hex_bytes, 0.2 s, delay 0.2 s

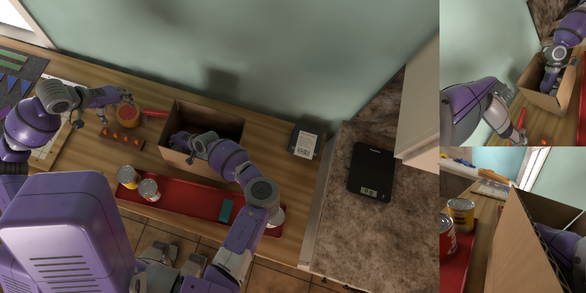R -153 1113 380, -15 98 -15, -73 -1 68, 66, tips 15 6 125, 20 86 126, 4 88 125, -13 82 122. L -324 849 425, 0 100 0, -77 0 -64, 82, tips 15 2 124, 21 -96 126, 4 -95 126, -13 -96 121. Base. Camera 1219, 1 94 34, 100 -1 0

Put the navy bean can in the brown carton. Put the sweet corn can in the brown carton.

8008008008008008003128027B67F280284E8007FF84C800800854800800800800800800800251800800800800800800800800800800800800800800800
